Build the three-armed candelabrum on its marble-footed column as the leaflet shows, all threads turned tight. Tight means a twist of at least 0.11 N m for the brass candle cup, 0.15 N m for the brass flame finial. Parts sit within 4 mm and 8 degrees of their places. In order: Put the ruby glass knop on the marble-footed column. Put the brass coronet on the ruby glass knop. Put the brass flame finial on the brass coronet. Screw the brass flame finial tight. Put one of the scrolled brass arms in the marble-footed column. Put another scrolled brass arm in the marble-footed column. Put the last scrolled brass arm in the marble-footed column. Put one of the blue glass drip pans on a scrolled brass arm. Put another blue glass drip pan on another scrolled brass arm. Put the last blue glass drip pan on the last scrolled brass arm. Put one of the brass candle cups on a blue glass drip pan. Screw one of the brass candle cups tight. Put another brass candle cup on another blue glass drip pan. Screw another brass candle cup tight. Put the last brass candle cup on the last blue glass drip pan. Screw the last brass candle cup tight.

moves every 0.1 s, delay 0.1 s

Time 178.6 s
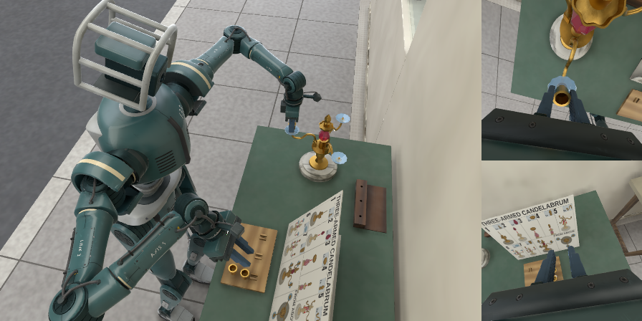C549 R500720361557581485475500403025e415691319 L541759518504600499467500406027e487696571

L502501500502553499500
L501501499502554499500
L501501499502554499500
L501501499502553499500
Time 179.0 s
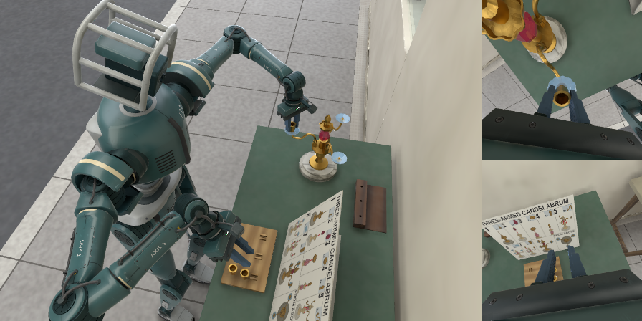C549 R500720361557581485475500403025e415691319 L541759518505600499408504460027e487696571

L501501499502553499500
L501501499502553499500
L501500499502553499500
L501500499502553500500
